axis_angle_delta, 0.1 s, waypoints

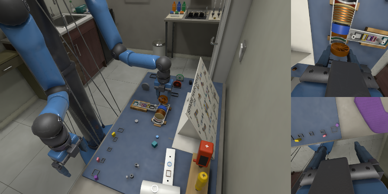R 290 -424 982, 0 0 -100, 0 -100 0, 94. L 504 77 926, 0 1 -100, -100 1 0, 54. Base. Camera 691 -586 1566, -31 67 -68, 93 35 -8

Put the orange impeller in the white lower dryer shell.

right position: 0.0 0.0 0.0
left position: 0.8 -2.8 -1.4; rotation: -0.81 0.57 -0.12 0.4; gripper: 4.9
base: 0.1 0.0 0.0
